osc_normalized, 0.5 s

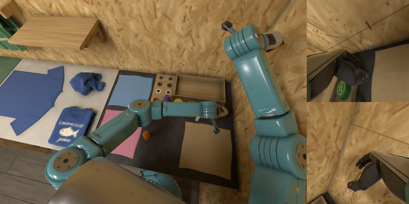R 715 -92 403, 49 -1 -87, 59 -73 34, 58, tips 15 10 124, 21 83 126, 4 83 126. L 577 -103 49, 0 0 -100, -84 55 0, 30, tips 15 -25 124, 21 -70 125, 4 -71 125. Base. Camera 189 11 781, 38 28 -88, 50 -86 -6

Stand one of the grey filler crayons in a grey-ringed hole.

[0.000, 0.000, 0.000, 0.000, 0.000, 0.000, -0.21, 0.000, 0.000, 0.000, 0.000, 0.000, 0.000, 0.000, 0.000, 0.000, 0.000, 0.000, 0.000, 0.000, 0.000, 0.000, 0.55, -0.001, -0.008, 0.004, 0.000, 0.013, 0.006, 0.000, 0.034, -0.001, 0.000, 0.000, 0.000]
